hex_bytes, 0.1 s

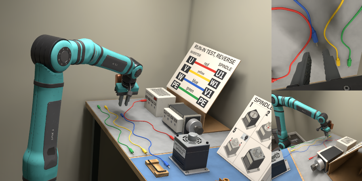R -9 663 1794, -13 94 32, -93 0 -37, 22. Camera 1538, 3 31 95, 100 -8 0

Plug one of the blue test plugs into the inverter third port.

7B87FD87B809801815D2F
